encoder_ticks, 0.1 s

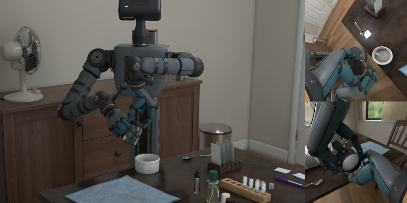R joints 29 28 -42 118 29 -54 67, 460 39 110, 9 71 -70, 98 4 17, 45, tips 18 14 124, 25 72 125, 7 76 124, -10 44 55, -22 42 50. L joints 95 17 -87 75 103 -109 -171, 452 45 158, 15 -37 -92, 62 -69 38, 49, tips 7 -16 123, 24 -79 125, 7 -81 126, -10 -43 55, -22 -41 51. Torso joints 647. Camera 2169 300 641, -97 -11 -23, -12 99 1
2383,2369,1567,3386,2382,1430,2809,45,18,14,124,25,72,125,7,76,124,-10,44,55,-22,42,50,3130,2236,1063,2903,3218,803,101,49,7,-16,123,24,-79,125,7,-81,126,-10,-43,55,-22,-41,51,647

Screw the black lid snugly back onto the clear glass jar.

2393,2375,1565,3380,2408,1429,2799,46,18,15,124,25,74,125,7,77,124,-10,43,55,-21,41,51,3129,2240,1064,2915,3212,813,96,33,7,-52,112,22,-60,122,7,-62,121,-10,-43,56,-21,-41,52,647
